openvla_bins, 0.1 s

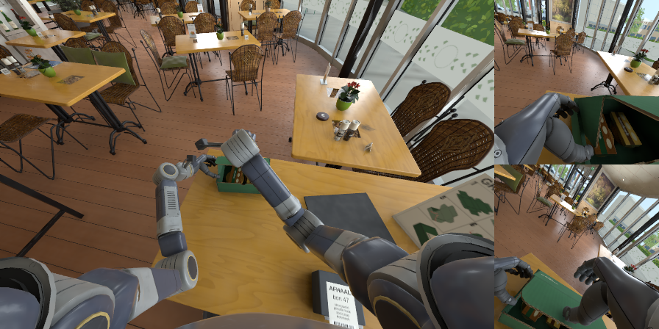R -32 -47 611, -4 44 90, 6 -89 45, 58, tips 15 10 125, 21 83 125, 4 83 125, -12 83 122, -27 85 110. L -137 21 755, 71 38 59, 10 77 -63, 68, tips 18 -4 124, 22 -87 126, 4 -88 125, -12 -89 122, -27 -90 109. Base. Head -3 52. Camera 697, 0 -62 -78

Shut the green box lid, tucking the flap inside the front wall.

128 134 131 126 128 128 153 128 128 128 128 128 128 128 128 128 128 128 128 128 128 128 128 128 128 128 128 128 177 128 128 128 128 128 128 128 128 128 128 128 128 128 128 128 128 128 128 128 128
